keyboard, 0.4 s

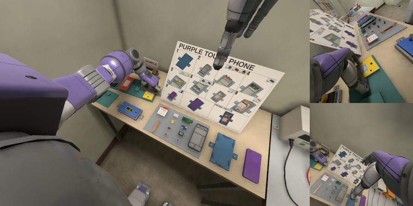R 134 142 226, 0 100 0, 50 0 87, 96, tips 15 -12 123, 21 106 124, 4 106 125, -13 107 122. L -24 592 472, 0 100 0, -92 0 39, 30, tips 17 -16 107, 16 -79 108, 6 -44 74, -10 -40 66. Base. Head 30 56. Camera 599, 0 83 56, 100 0 0

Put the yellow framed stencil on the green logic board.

L> x15 thumb 0 -2 2 index 0 2 0 middle 0 0 -4 ring 0 0 -4
